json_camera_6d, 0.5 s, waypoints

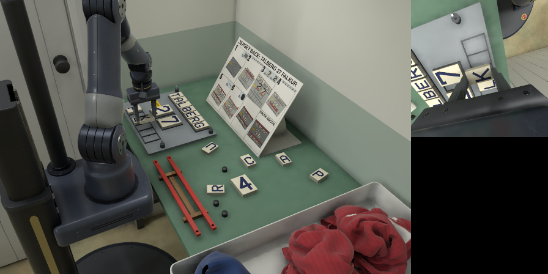R -224 -80 1492, 0 79 61, -90 27 -34, 55. Base. Camera 925, 0 -79 -61
{"arm": {"position": [-0.224, -0.080, 1.492], "rotation": [0.434, 0.550, -0.713, -0.901, 0.266, -0.344], "gripper": 0.055}, "base": [0.000, 0.000, 0.000]}

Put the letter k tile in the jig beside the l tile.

{"arm": {"position": [-0.239, -0.070, 1.519], "rotation": [0.435, 0.549, -0.714, -0.901, 0.265, -0.345], "gripper": 0.045}, "base": [0.000, 0.000, 0.000]}
